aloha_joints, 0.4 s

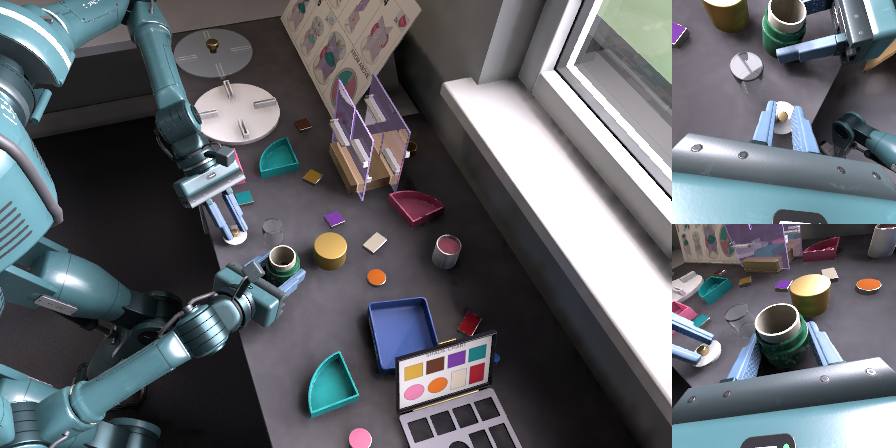R joints 6 2 -27 107 -139 51 -37, 458 68 770, 50 79 -36, 84 -54 0, 57. L joints 52 70 -83 137 -140 41 30, 366 143 775, 45 -51 -74, -75 -66 0, 21. Torso joints 289. Base. Camera 510 -493 1631, 4 61 -79, 100 1 5
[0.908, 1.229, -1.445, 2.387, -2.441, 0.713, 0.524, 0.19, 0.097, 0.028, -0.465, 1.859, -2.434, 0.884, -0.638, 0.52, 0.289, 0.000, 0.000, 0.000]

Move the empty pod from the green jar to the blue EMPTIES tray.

[0.996, 1.220, -1.390, 2.421, -2.301, 0.793, 0.500, 0.51, 0.098, 0.028, -0.465, 1.859, -2.434, 0.886, -0.636, 0.44, 0.289, 0.000, 0.000, 0.000]
